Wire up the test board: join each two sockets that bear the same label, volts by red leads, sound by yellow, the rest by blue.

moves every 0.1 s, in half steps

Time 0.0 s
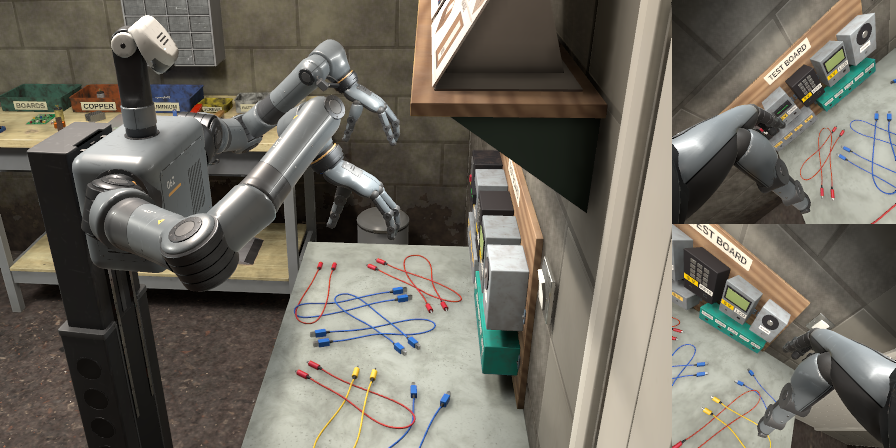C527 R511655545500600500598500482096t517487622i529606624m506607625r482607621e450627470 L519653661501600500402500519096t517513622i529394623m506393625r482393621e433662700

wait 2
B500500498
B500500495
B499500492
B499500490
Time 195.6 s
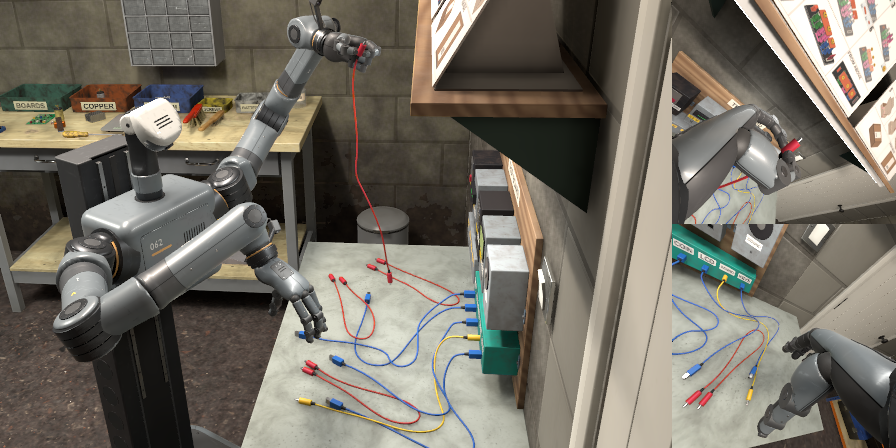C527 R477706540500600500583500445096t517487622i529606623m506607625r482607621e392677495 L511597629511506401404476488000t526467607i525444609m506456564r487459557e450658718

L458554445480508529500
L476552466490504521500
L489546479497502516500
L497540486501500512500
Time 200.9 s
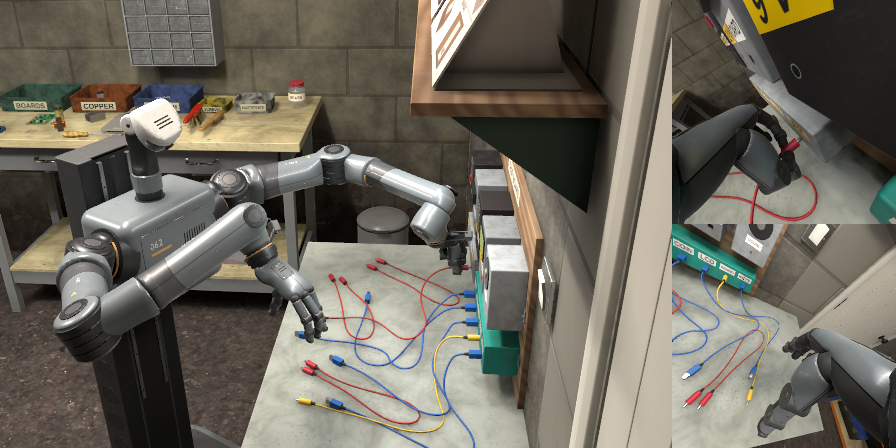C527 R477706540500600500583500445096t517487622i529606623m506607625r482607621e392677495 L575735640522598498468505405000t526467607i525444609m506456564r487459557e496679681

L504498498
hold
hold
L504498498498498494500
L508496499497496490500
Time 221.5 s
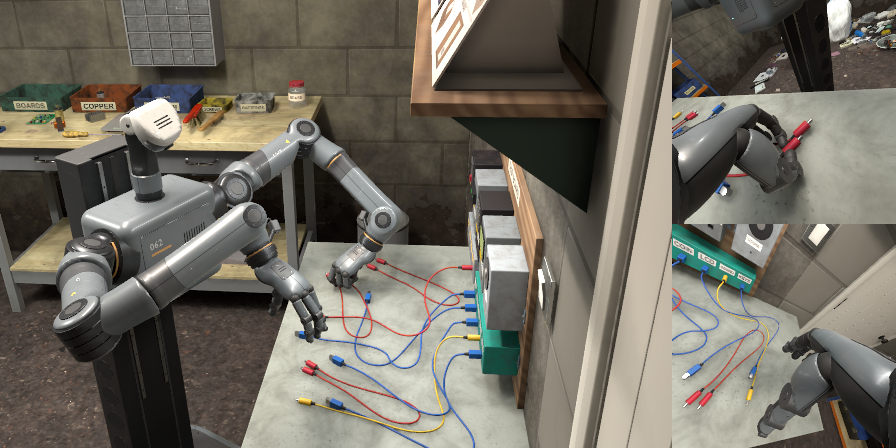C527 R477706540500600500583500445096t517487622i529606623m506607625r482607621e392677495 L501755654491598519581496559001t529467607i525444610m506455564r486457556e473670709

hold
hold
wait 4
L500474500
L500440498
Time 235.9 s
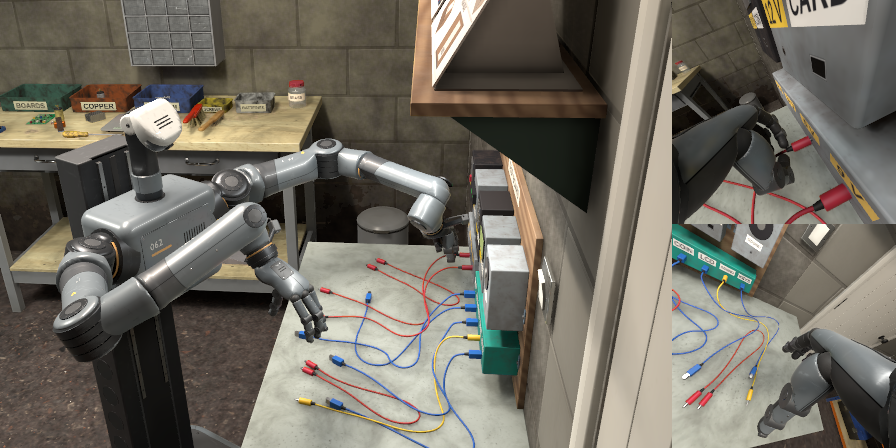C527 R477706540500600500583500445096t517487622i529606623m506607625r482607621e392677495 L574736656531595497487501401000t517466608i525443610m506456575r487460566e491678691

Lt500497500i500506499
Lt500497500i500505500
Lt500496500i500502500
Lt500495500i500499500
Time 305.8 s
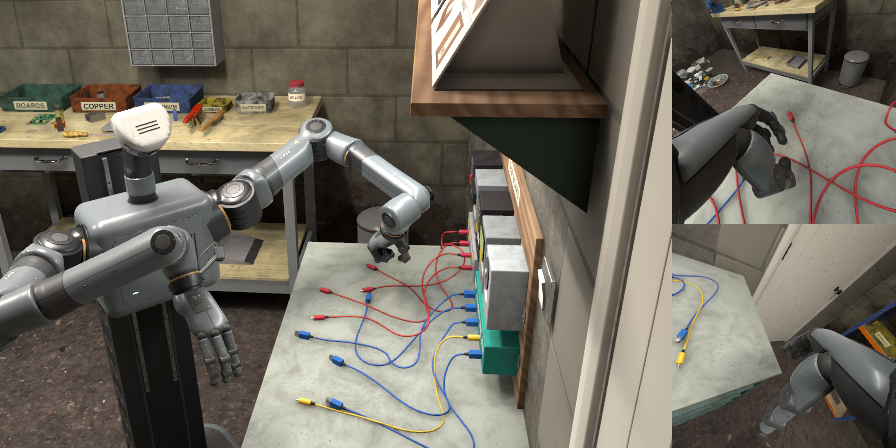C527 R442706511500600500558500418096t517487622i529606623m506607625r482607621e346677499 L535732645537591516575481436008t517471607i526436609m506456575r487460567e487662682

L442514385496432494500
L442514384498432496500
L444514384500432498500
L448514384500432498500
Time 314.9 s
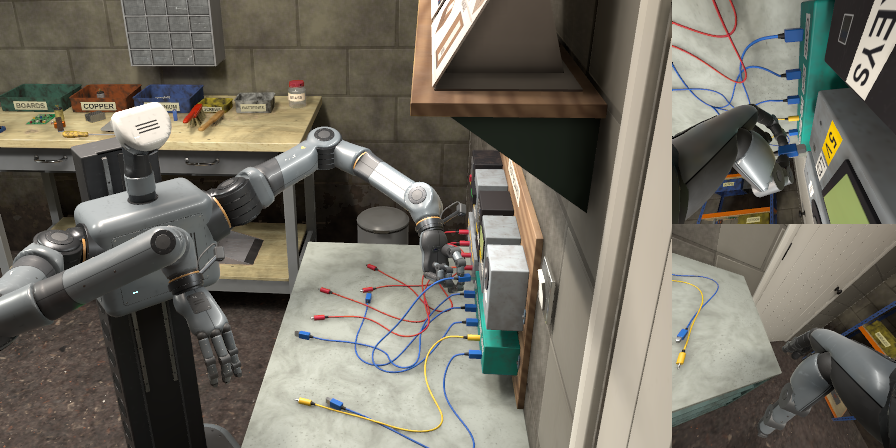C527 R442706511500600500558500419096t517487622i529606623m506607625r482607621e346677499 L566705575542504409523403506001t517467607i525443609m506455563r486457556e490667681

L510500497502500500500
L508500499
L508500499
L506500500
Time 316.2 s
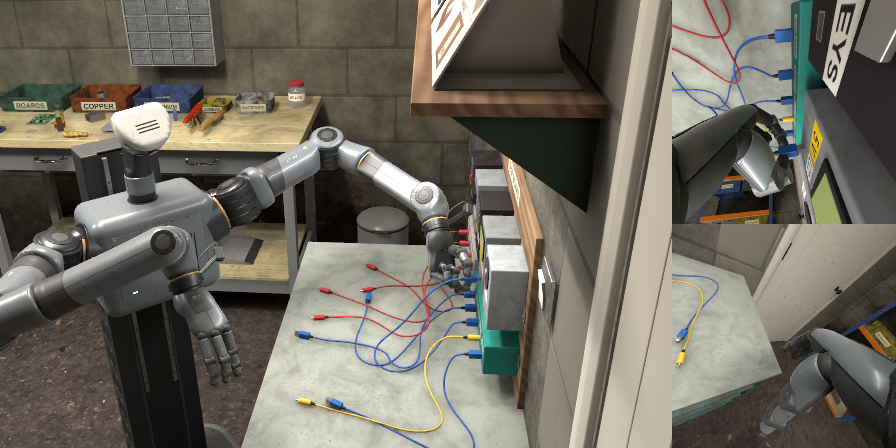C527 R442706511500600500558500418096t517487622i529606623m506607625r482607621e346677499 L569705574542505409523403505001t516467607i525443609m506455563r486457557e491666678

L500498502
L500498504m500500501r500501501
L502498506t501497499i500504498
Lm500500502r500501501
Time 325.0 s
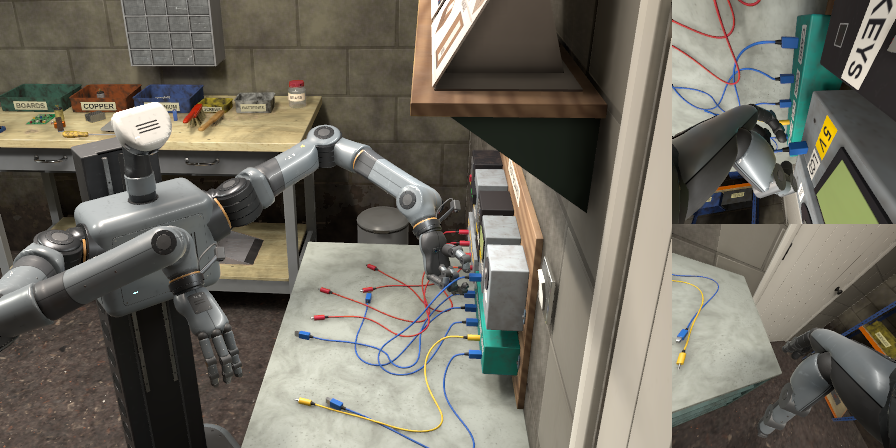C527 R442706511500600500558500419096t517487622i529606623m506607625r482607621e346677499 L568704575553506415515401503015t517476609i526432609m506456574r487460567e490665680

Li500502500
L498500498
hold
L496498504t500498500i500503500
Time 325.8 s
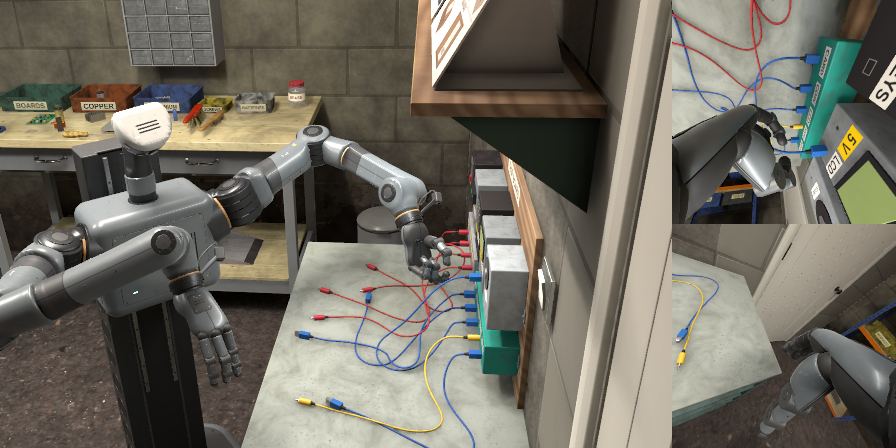C527 R442706511500600500558500418096t517487622i529606623m506607625r482607621e346677499 L557701583557510418518402501008t518471607i525438608m506456574r487459566e482667688

L433456515522462524500t499501501i500498502m500500501r500500501
L457460485526448534500i500498501
L470474466525442540500t500501501
L475488464521438544500
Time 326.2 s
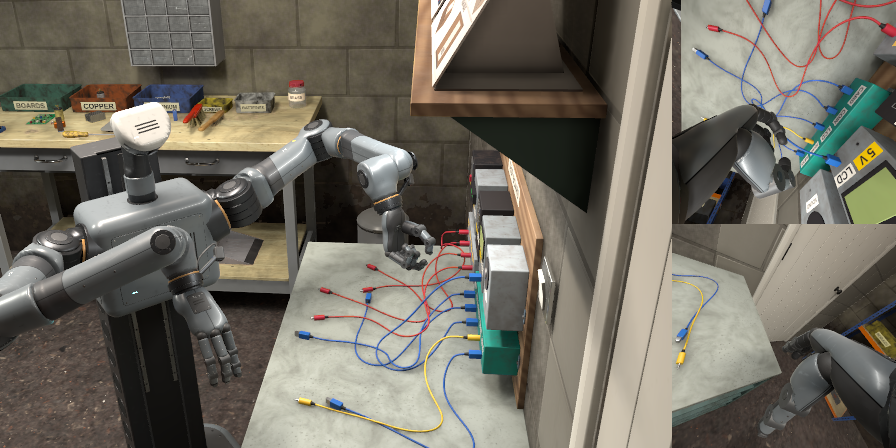C527 R442706511500600500558500418096t517487622i529606623m506607625r482607621e346677499 L547695581576539448544410495009t517471608i526436609m506456575r487459567e486662682

L474500466515436545500
L476512468509438545500
L480528468503438546500
L486540469499438546500
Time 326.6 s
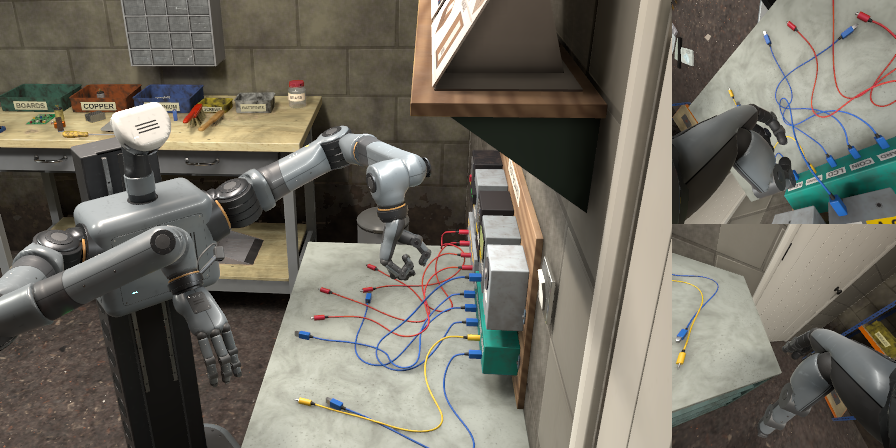C527 R442706511500600500558500418096t517487622i529606623m506607625r482607621e346677499 L543700576572568487569430518009t517471608i526436609m506456575r487459567e499661665

L488548471495438544500e524502450
R500500500 L486552473489436541500
L482550477483436539500
L479552480479438537500
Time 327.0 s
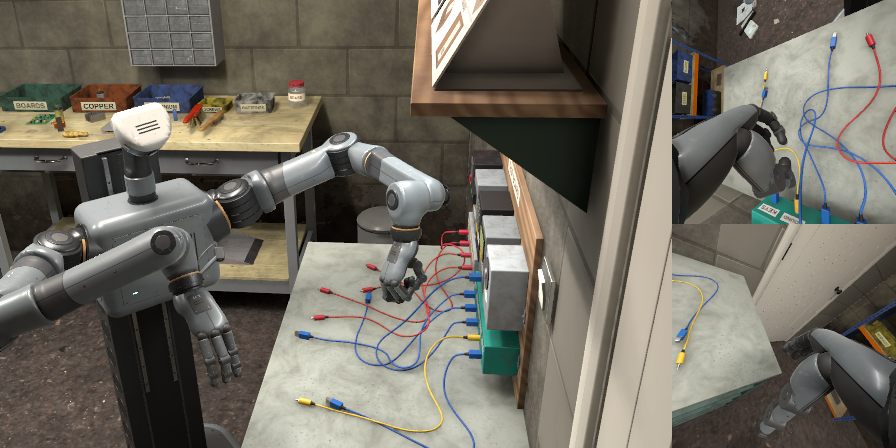C527 R442706511500600500558500418096t517487622i529606623m506607625r482607621e346677499 L538712571548587509569456557009t517471608i526436609m506456575r487459567e503662656

L481544485480448531500
L485534491484460523500
L490520495491476511500
hold
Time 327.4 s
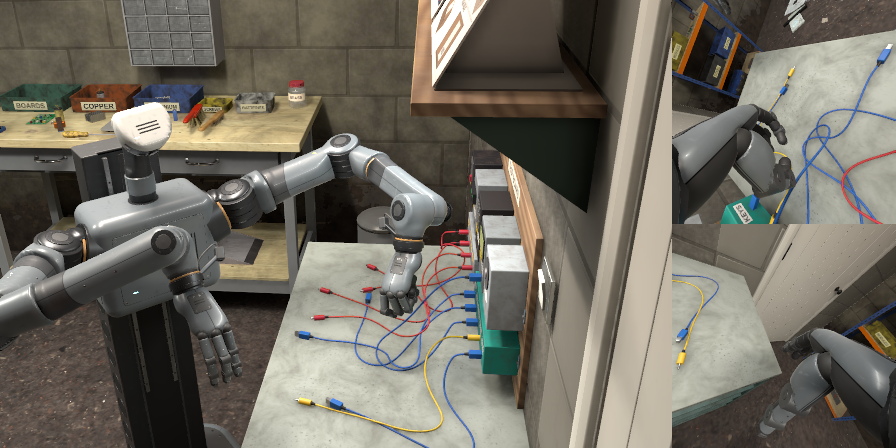C527 R442706511500600500558500419096t517487622i529606623m506607625r482607621e346677499 L535719569532594511557471577009t517471608i526436609m506456575r487459567e503664659

L498500500498500500500
hold
hold
R500490500e500490500 L500490502e500488500
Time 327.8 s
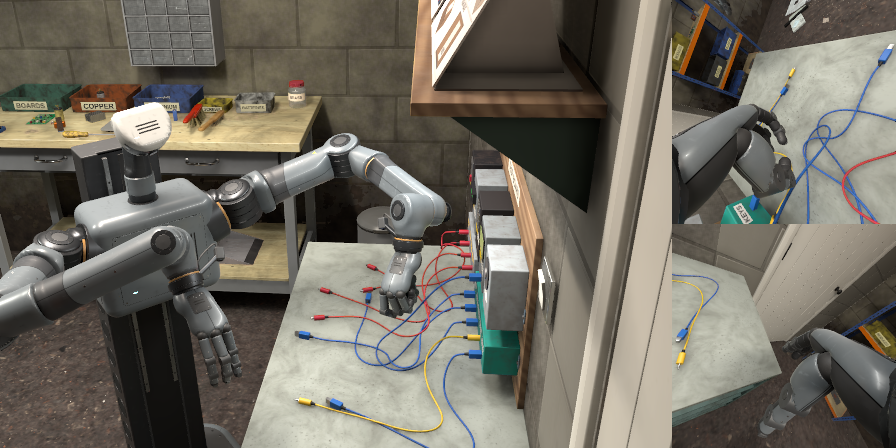C527 R442706511500600500558500419096t517487622i529606623m506607625r482607621e346677499 L535718569532594510557472577009t517471608i526436609m506456575r487459567e502664659

R500474500e500474500 L500474500e500472500
R498462500e500460500 L500462500e500460500
R498460502e500458500 L498460500e500458500
R500464500e500464500 L500464500e500462500
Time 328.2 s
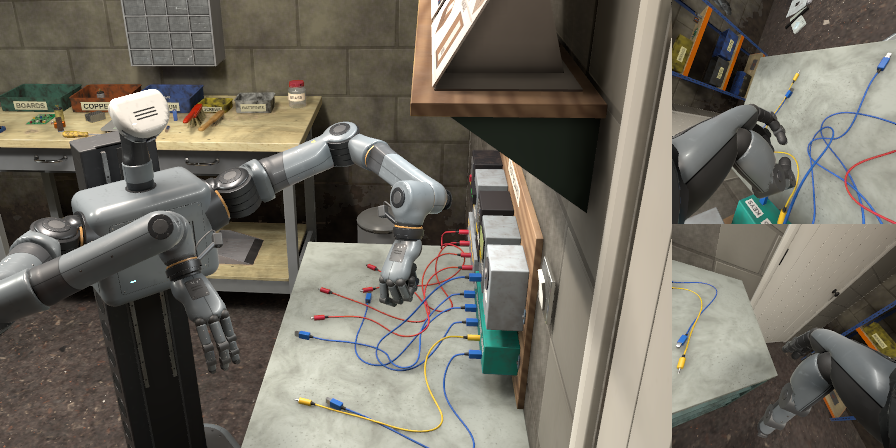C527 R442699511500600500558500418096t517487622i529606623m506607625r482607621e346670499 L535711569532594510557472577009t517471608i526436609m506456575r487459567e502656659

R500478500e500478500 L500478500e500478500
hold
hold
hold
hold
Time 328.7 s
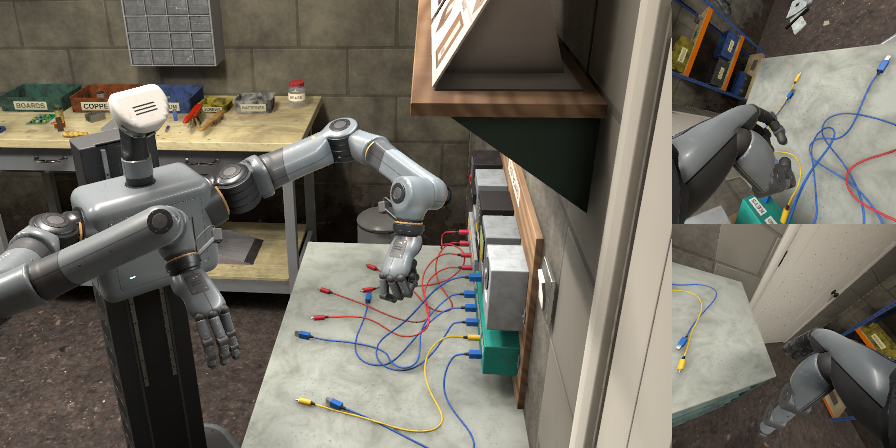C527 R442696511500600500558500418096t517487622i529606623m506607625r482607621e346667499 L535709569532594510557472577009t517471608i526436609m506456575r487459567e502654659

B500500499
B500500491
B500500475
R498500498 B500500456
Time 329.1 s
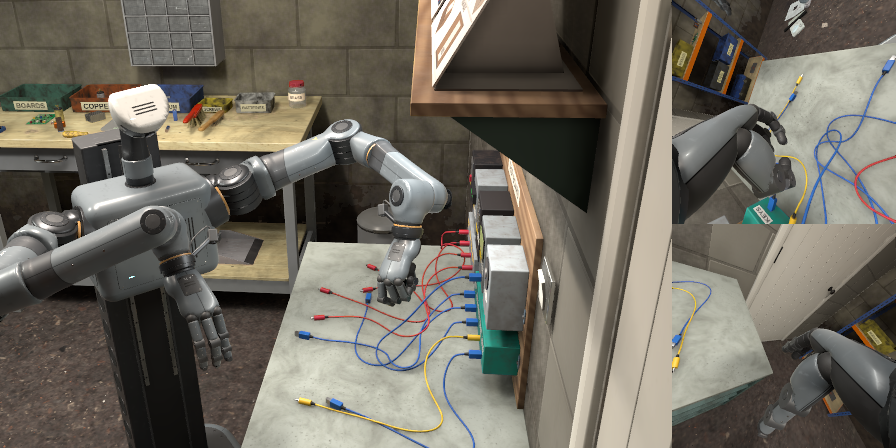C527 R437696509500600500554500416096t517487622i529606623m506607625r482607621e343667500 L533709562533594509561472574009t517471608i526436609m506456575r487459567e503654656

L496498494 B500500442
R494500496 L494498494 B500500435
B500500434
B500500439
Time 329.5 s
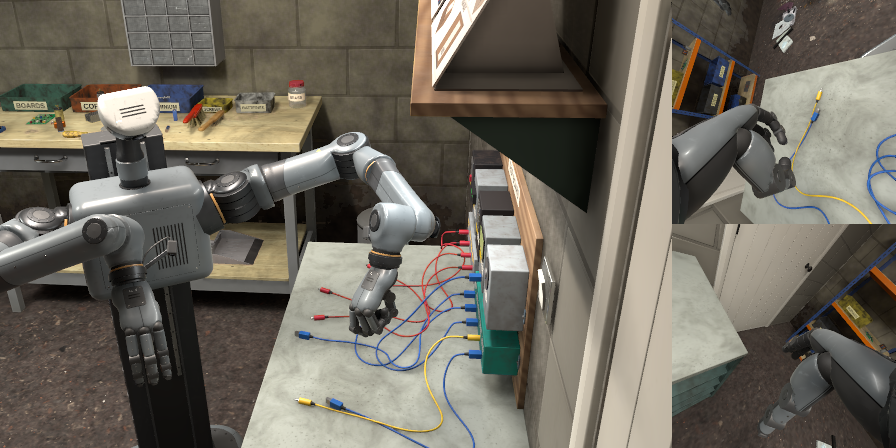C527 R414696499500600500537500407096t517487622i529606623m506607625r482607621e321667509 L518709533534594503574472561009t517471608i526436609m506456575r487459567e508654632

B500500450
B500500465
L502500502 B500500482
R504500502 L504500504
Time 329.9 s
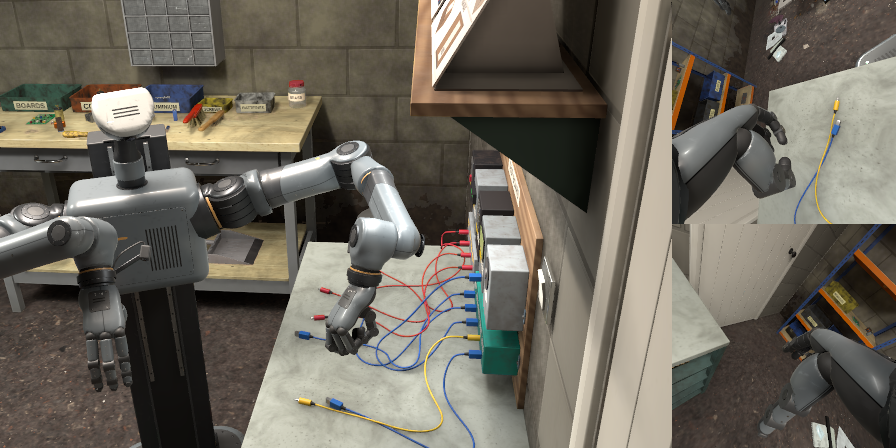C527 R402696497500600500528500404096t517487622i529606623m506607625r482607621e308667517 L509708521534594499579472554009t517471608i526436609m506456575r487459567e508654617

hold
hold
hold
hold
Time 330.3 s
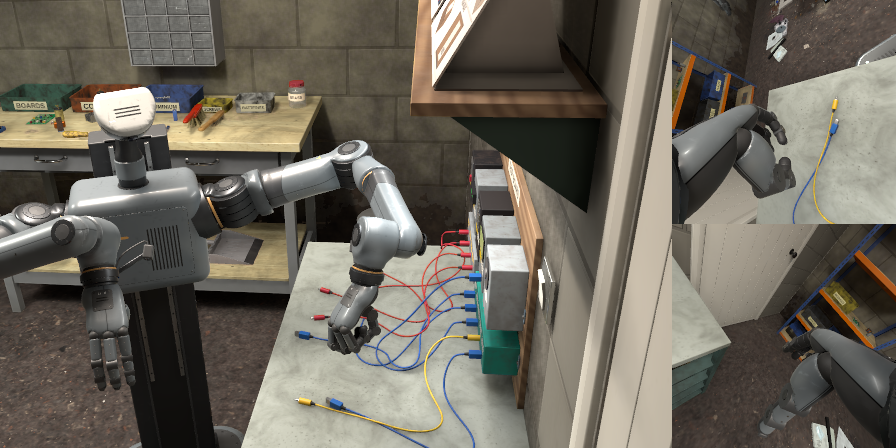C527 R403696497500600500529500404096t517487622i529606623m506607625r482607621e308667516 L510709522534594499579472554009t517471608i526436609m506456575r487459567e508654618

hold
hold
L500502500500498502500
L500512496497486508500
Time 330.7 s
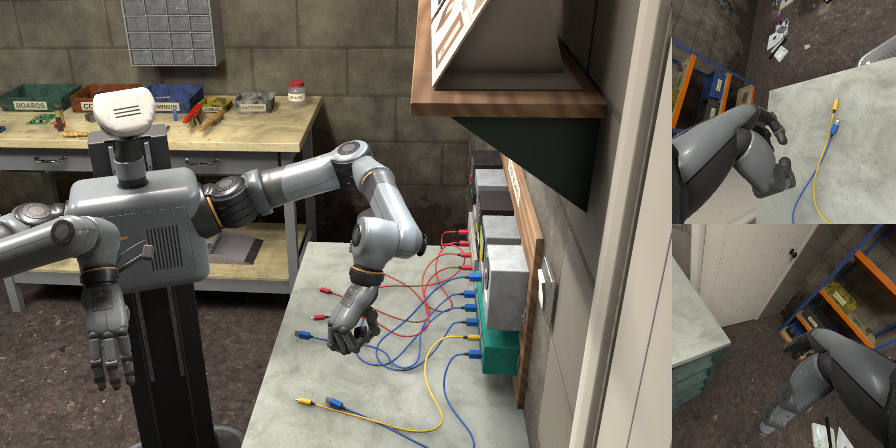C527 R403696497500600500529500404096t517487622i529606623m506607625r482607621e308667516 L510709521533595500578473556009t517471608i526436609m506456575r487459567e508654618

L501526492493470516500
L497540490488454523500
L490552493486444529500
L474564504488438533500
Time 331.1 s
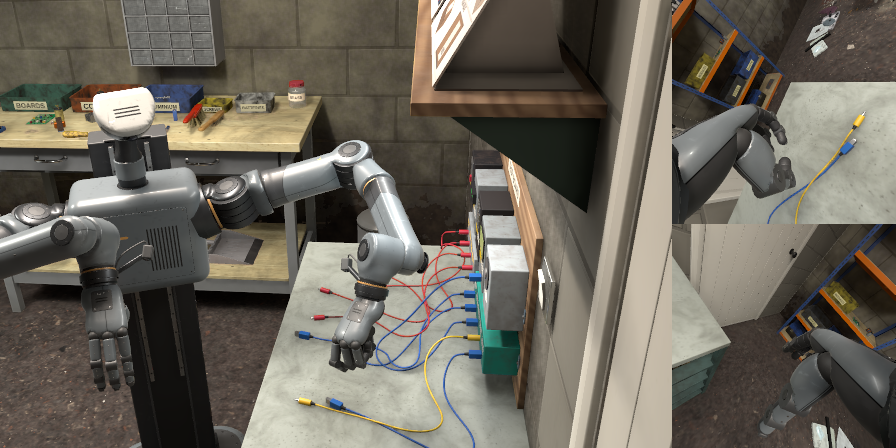C527 R403696497500600500529500404096t517487622i529606623m506607625r482607621e308667516 L508719520514599501557491582009t517471608i526436609m506456575r487459567e508655621

L455572517490440533500
L436572531496450532500
L423572542504460530500
L418570548512472529500
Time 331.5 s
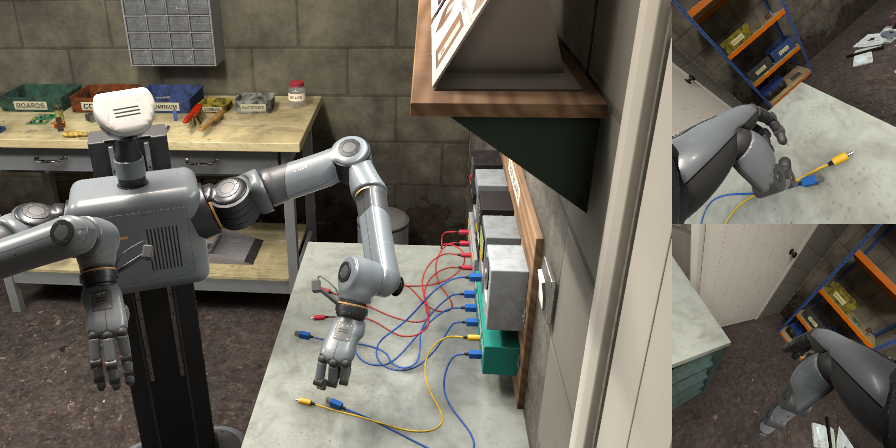C527 R403696497500600500529500404096t517487622i529606623m506607625r482607621e308667516 L492735527490600502525501597009t517471608i526436609m506456575r487459567e507656629

L424568547514484525500
L452568531511494515500
L481562513506498506500
L498538504
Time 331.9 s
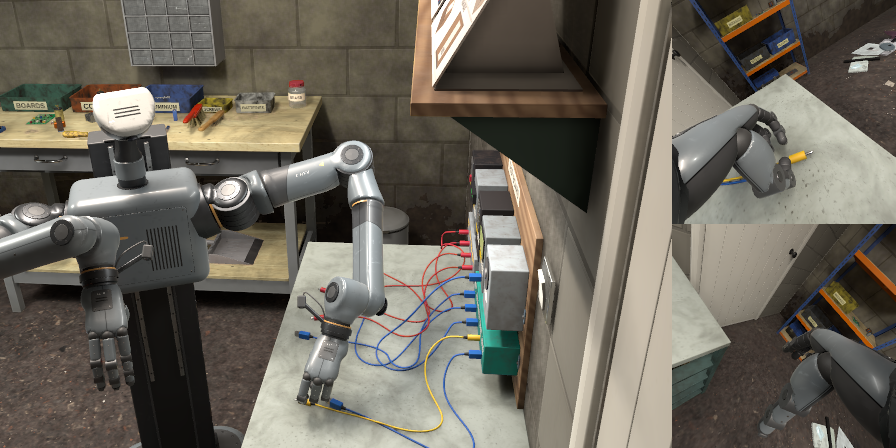C527 R403696497500600500529500404096t517487622i529606623m506607625r482607621e308667516 L484749533480598508520496598009t517471608i526436609m506456575r487459567e508658628

L500512500
hold
hold
hold
hold
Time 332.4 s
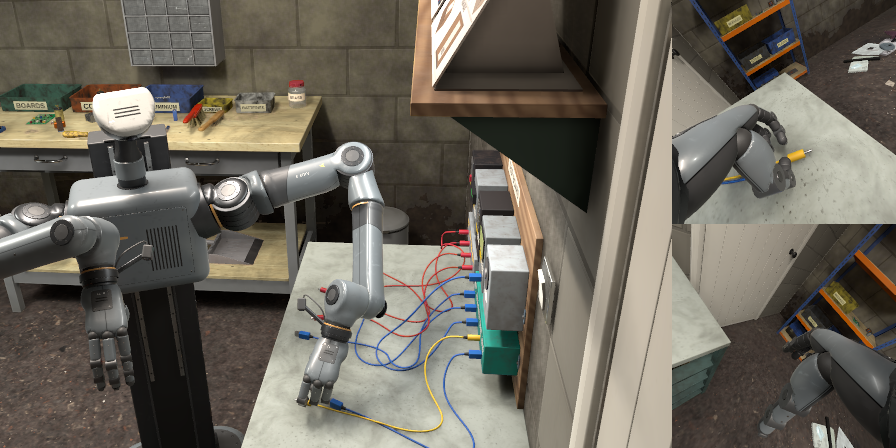C527 R403696497500600500529500404096t517487622i529606623m506607625r482607621e308667516 L484749533480598508521496598009t517471608i526436609m506456575r487459567e508658627

L502500500
L502498500
hold
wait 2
L498502500
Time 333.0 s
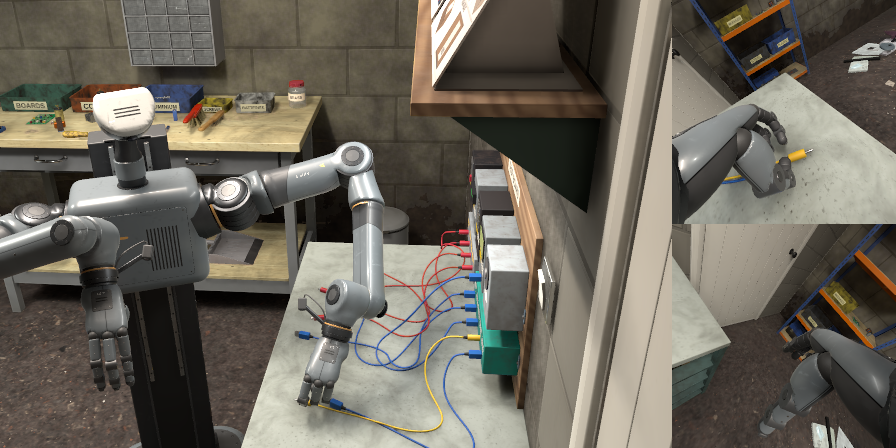C527 R403696497500600500529500404096t517487622i529606623m506607625r482607621e308667516 L484749533480598508521496598009t517471608i526436609m506456575r487459567e508658627

L496506500500498500500
L496510500
L496512502498498500500
L496512502498496500500
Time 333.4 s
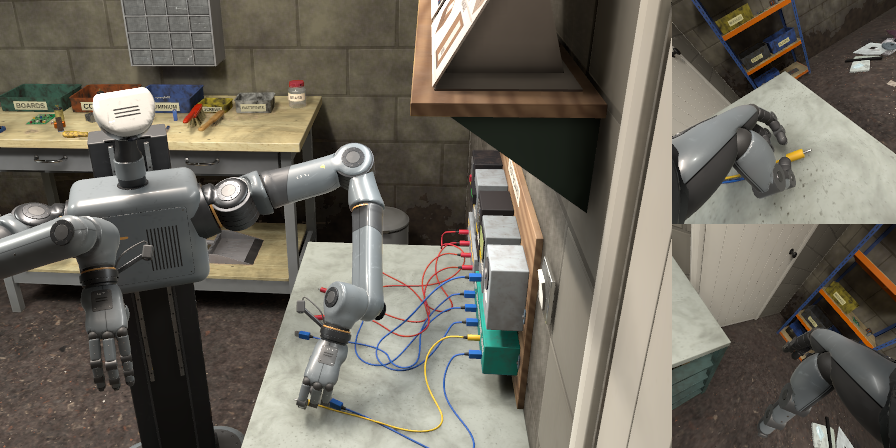C527 R403696497500600500529500404096t517487622i529606623m506607625r482607621e308667516 L483750533480598507520496598009t517471608i526436609m506456575r487459567e509659627

L496510502
L496510502
L498510500
L500508500
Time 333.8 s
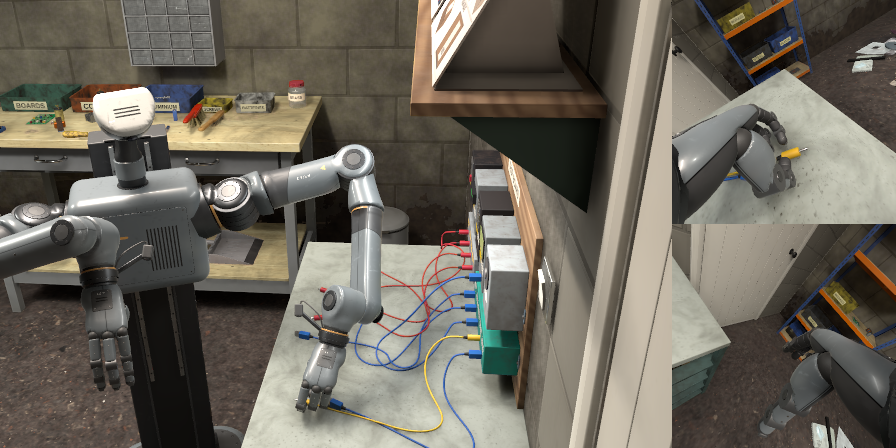C527 R403696497500600500529500404096t517487622i529606623m506607625r482607621e308667516 L483753533480598507518497598009t517471608i526436609m506456575r487459567e509660626

L500508500
L500510500
L500510500
L500508500
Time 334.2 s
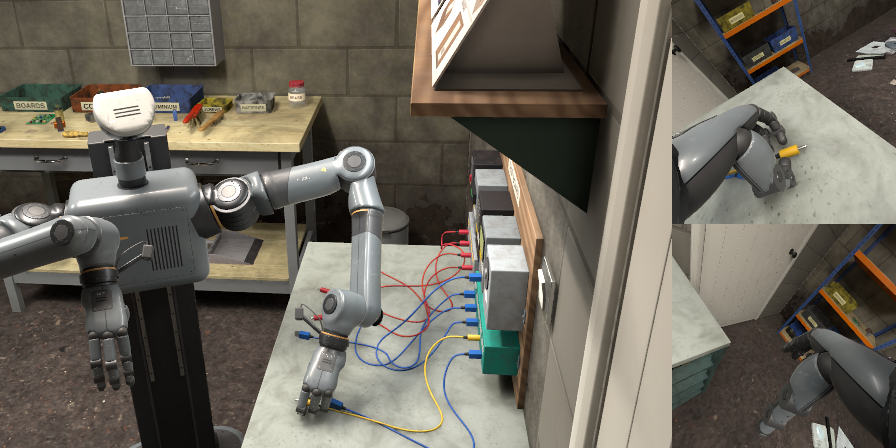C527 R403696497500600500529500404096t517487622i529606623m506607625r482607621e308667516 L483755533480598507518497598009t517471608i526436609m506456575r487459567e509660625

L500508500
L500500500
hold
hold
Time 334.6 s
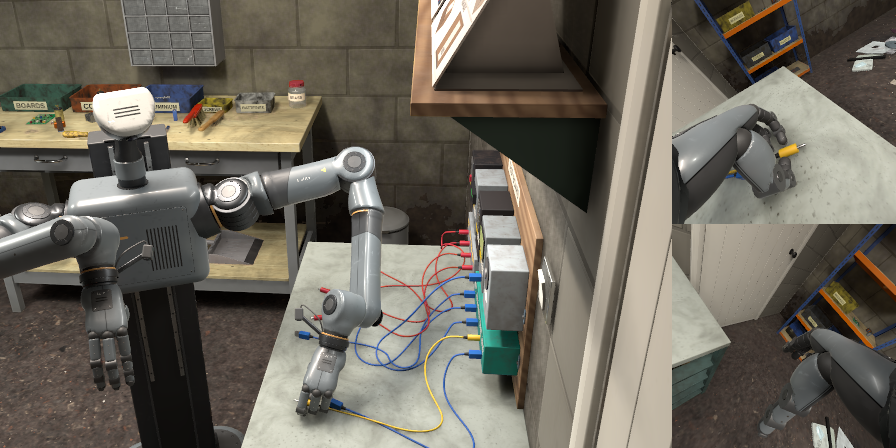C527 R403696497500600500529500404096t517487622i529606623m506607625r482607621e308667516 L483755533480598507518497598008t518471607i526436609m506456575r487459567e509661625

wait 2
Lt499501500
Lt500496500i500504500
Lt500495500i500505500
Lt500496500i500505500
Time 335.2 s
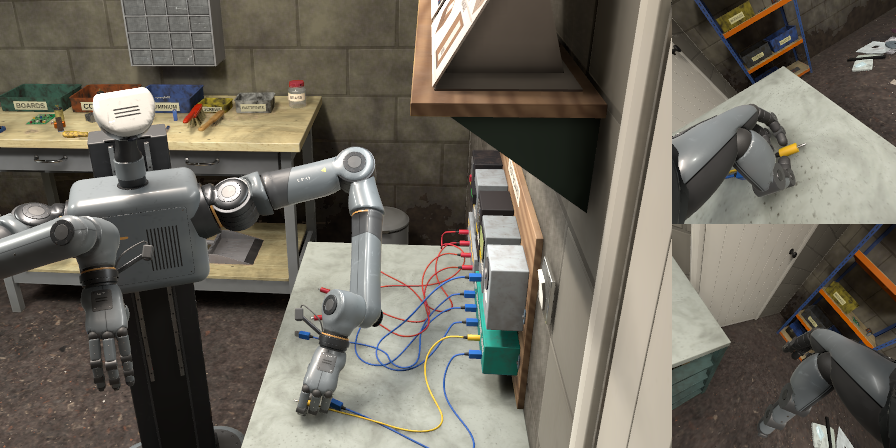C527 R403696497500600500529500404096t517487622i529606623m506607625r482607621e308667516 L483755533480598507518497598006t517470607i525438609m506456575r487459567e509660625

Li500505500
Lt500502500i500501500
Lt501494497i500507496m500500498r500500498
L500500502t502486493i499513491m500500497r500500497
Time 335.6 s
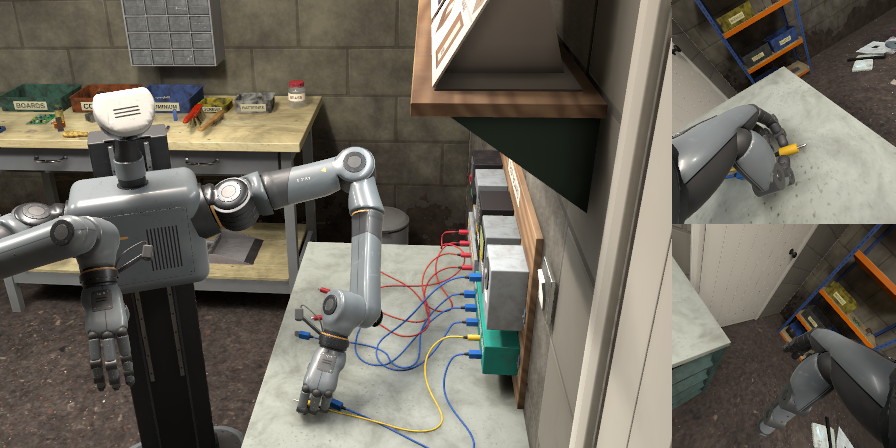C527 R403696497500600500529500404096t517487622i529606623m506607625r482607621e308667516 L483755533480598507518497598002t517468607i525442609m506456574r487459566e509660625

Lt503482490i499516489m500500497
Li499514491m500500497r500500497
Lt505482492i499516491m500500497r500500497
Lt505483492m500500497r500500497
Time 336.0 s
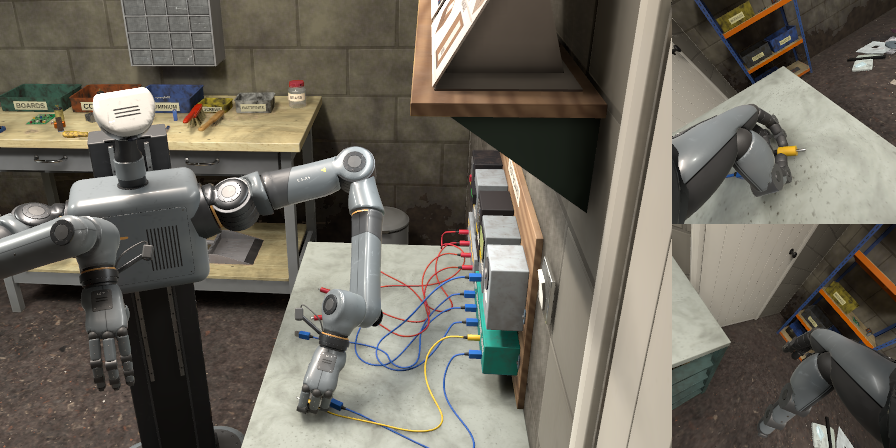C527 R403696497500600500529500404096t517487622i529606623m506607625r482607621e308667516 L483755533480598507518497598000t515465606i525444607m506456570r487459562e509660625

Lm500500497r500500497
Li499516489m500500497
Lt506483491m500500497r500499497
hold
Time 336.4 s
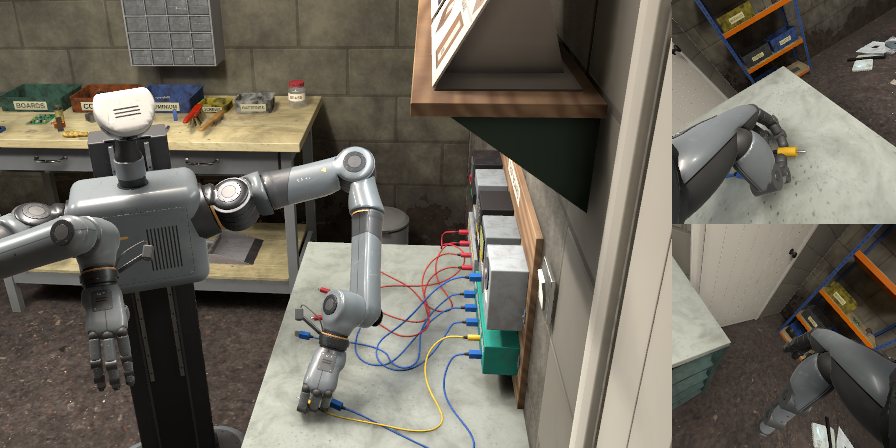C527 R403696497500600500529500404096t517487622i529606623m506607625r482607621e308667516 L483755533480598507518497598000t515465606i525444608m506456566r487459559e509660625

Lm500500497r500499498
hold
hold
Lt513484491m500499499r500499499
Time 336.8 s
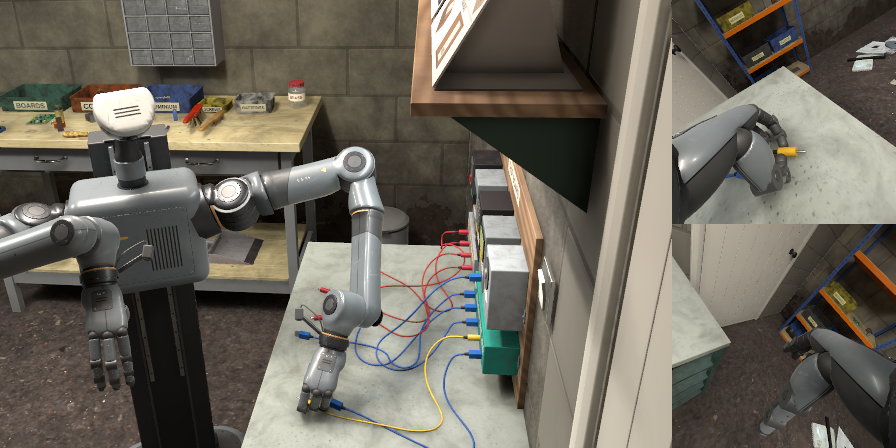C527 R403696497500600500529500404096t517487622i529606623m506607625r482607621e308667516 L483755533480598507518497598000t515465606i525444608m506456564r487458557e509660625

hold
hold
Lt510483491i499517489
Lt507483491
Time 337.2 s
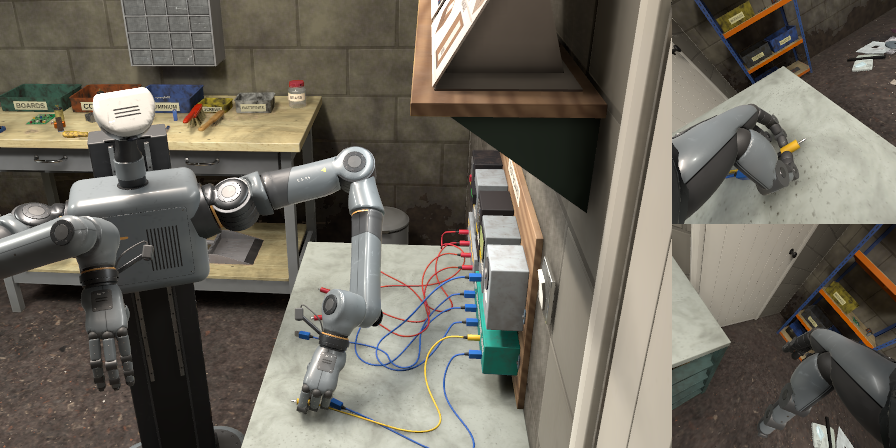C527 R403696497500600500529500404096t517487622i529606623m506607625r482607621e308667516 L483755533480598507518497598000t525466607i525443609m506455563r486457556e509660625

Lt503483491
hold
hold
hold
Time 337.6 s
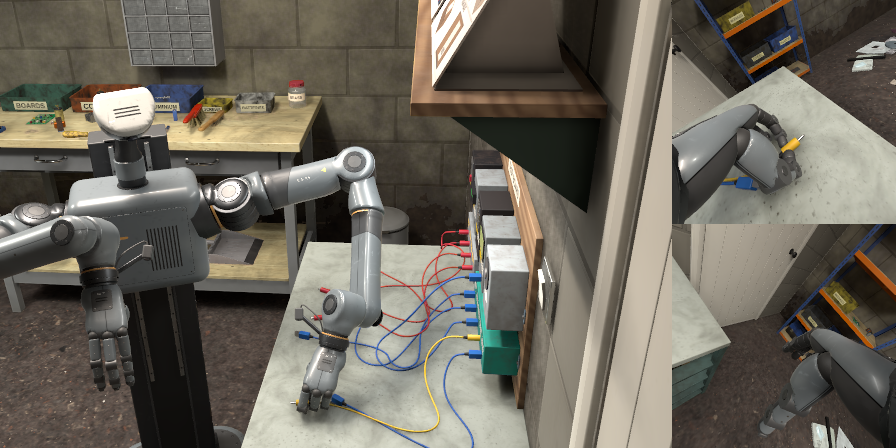C527 R403696497500600500529500404096t517487622i529606623m506607625r482607621e308667516 L483755533480598507518497598001t527466607i525443609m506455563r486457556e509660625

hold
hold
hold
L500468500
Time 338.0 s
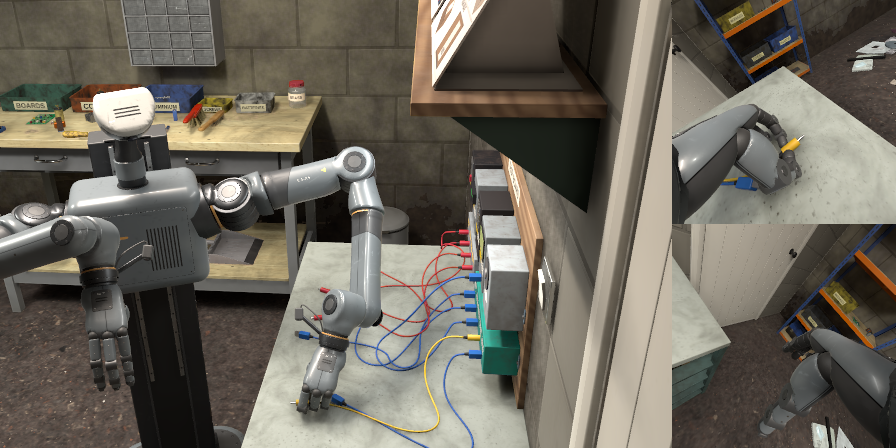C527 R403696497500600500529500404096t517487622i529606623m506607625r482607621e308667516 L483755533480598507518497598001t527466606i525443609m506455563r486457556e509660625

L504438498500496502500
L526430498501482512500
L552440500500464526500
L572464501496448534500
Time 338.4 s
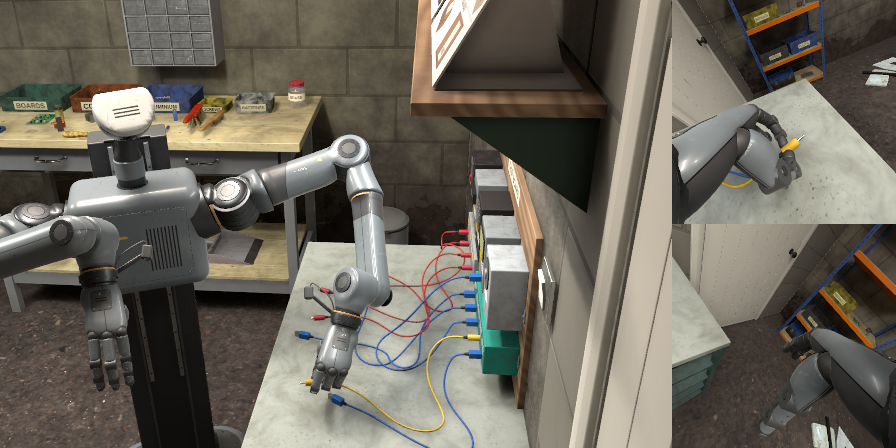C527 R403696497500600500529500404096t517487622i529606623m506607625r482607621e308667516 L490740532467594501499499600001t527466606i525443609m506455563r486457556e507656632

L582486504491438535500
L584488508490430529500
L579482512488426521500
L571476517489424513500
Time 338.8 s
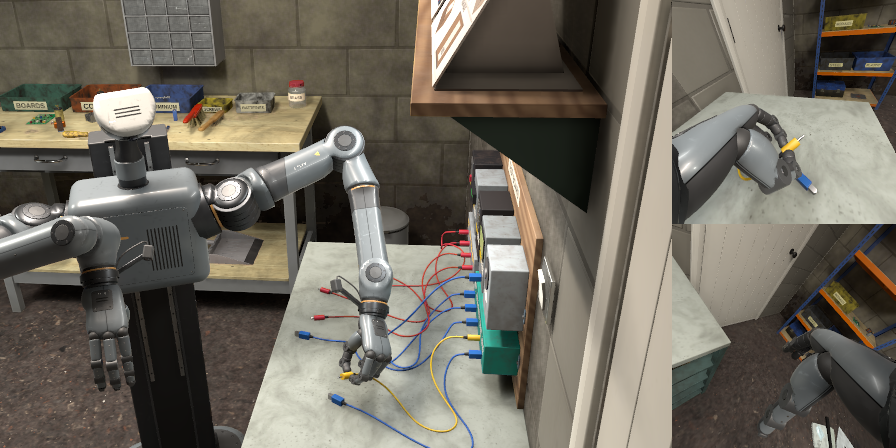C527 R403696497500600500529500404096t517487622i529606623m506607625r482607621e308667516 L507737533455585472449501586001t527466606i525443609m506455563r486457556e503653641

L565474521491424507500
L561478522494422504500
L555482520496422500500e484510533
L549484520500422496500
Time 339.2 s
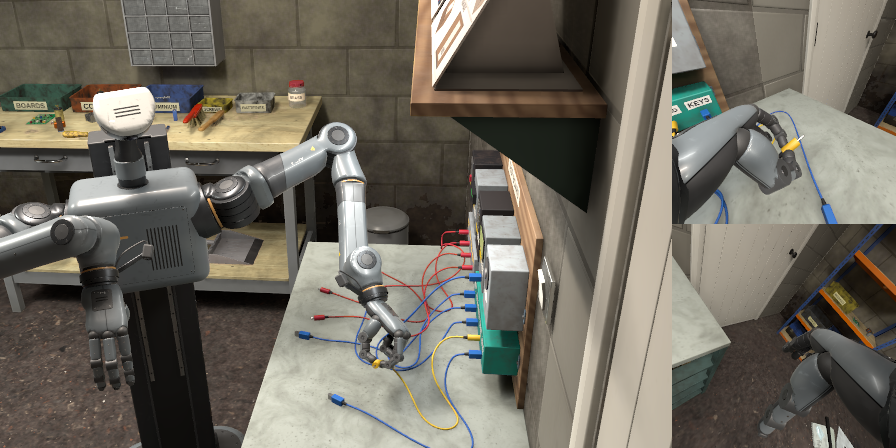C527 R403696497500600500529500404096t517487622i529606623m506607625r482607621e308667516 L521732537476582448410502544001t527466606i525443609m506455563r486457556e498654652

L545486521504422494500
L539484521510422495500
L537478521514422497500
L533474520516424499500
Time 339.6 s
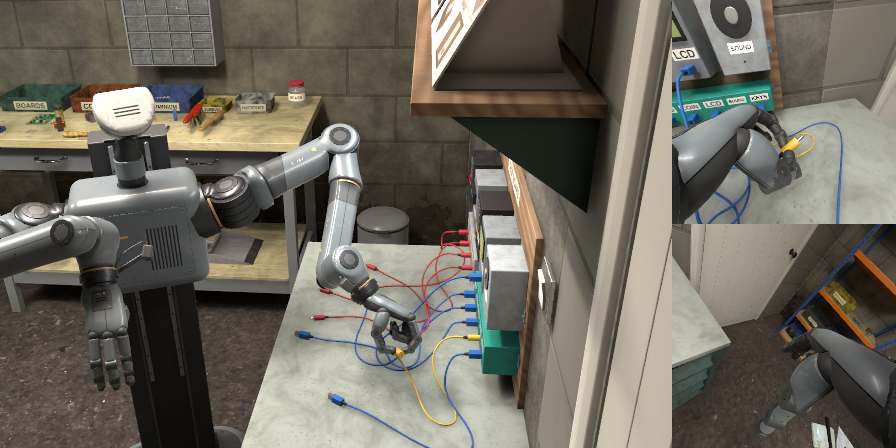C527 R403696497500600500529500404096t517487622i529606623m506607625r482607621e308667516 L531728542508586450401503488000t527466606i525443609m506455563r486457556e500654647

L533468520520424501500
L535460519522424504500
L537452519524424508500
L541446519523426514500
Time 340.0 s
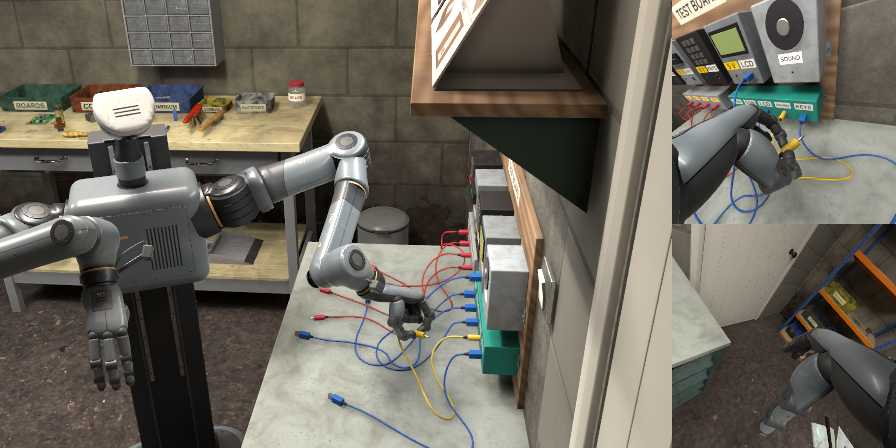C527 R403696497500600500529500404096t517487622i529606623m506607625r482607621e308667516 L538721547525592470418503442000t527466606i525443609m506455563r486457556e506654633

L543442517521428518500
L547438517518428521500
L551440518516432521500
L560460508509456515500
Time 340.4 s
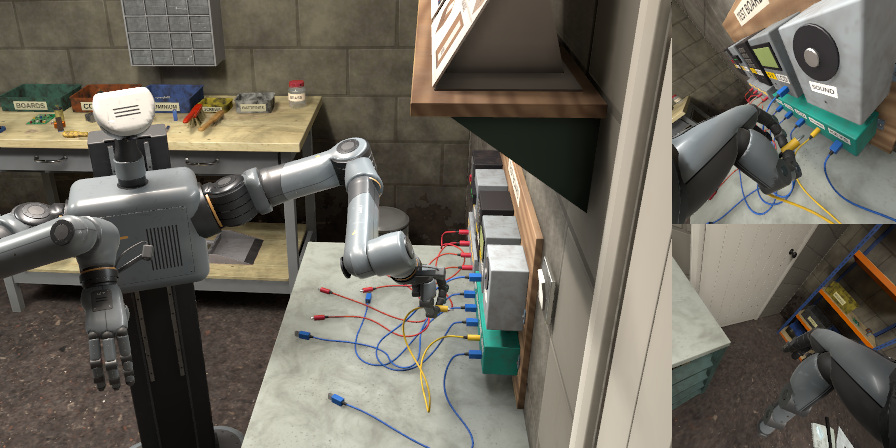C527 R403696497500600500529500404096t517487622i529606623m506607625r482607621e308667516 L550708552517598497462504408001t527466606i525443609m506455563r486457556e508652618

L562482499504482506500e499496458
L546496497
L524498498500500498500
hold
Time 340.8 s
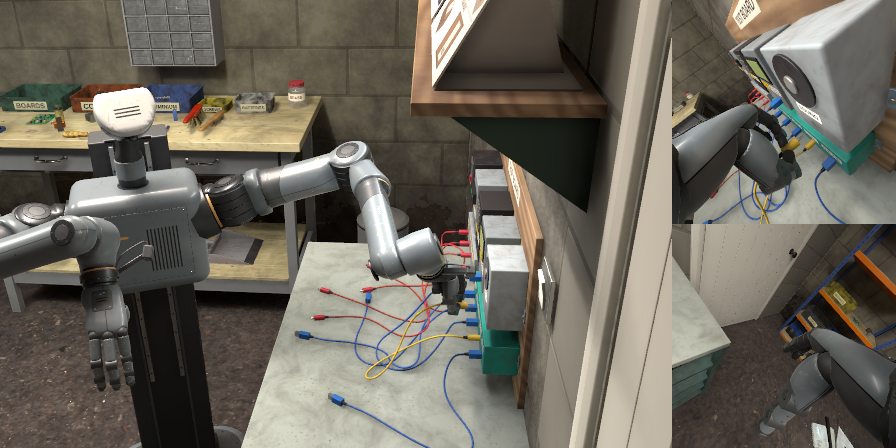C527 R403696497500600500529500404096t517487622i529606623m506607625r482607621e308667516 L558707552515599498466504406000t527466606i525443609m506455563r486457556e508652611

hold
hold
hold
hold
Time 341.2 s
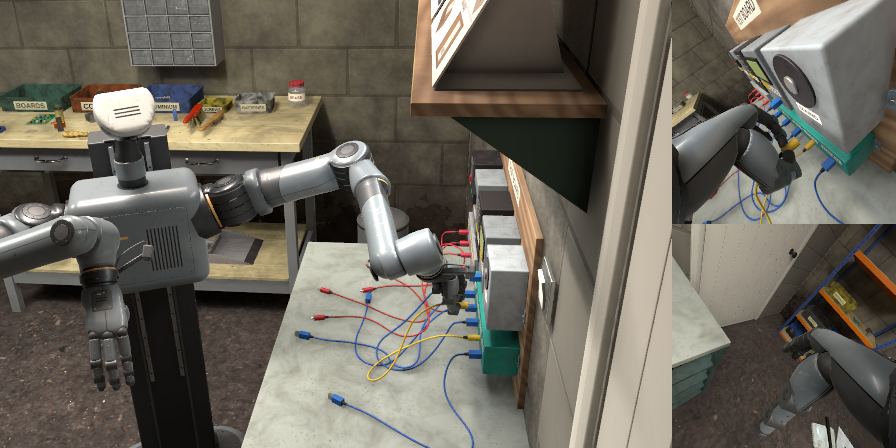C527 R403696497500600500529500404096t517487622i529606623m506607625r482607621e308667516 L558707552516599498466504406001t527466606i525443609m506455563r486457556e508652612

hold
L506498500
L514498499500498498500
L518498499498496498500
L516500501498496498500
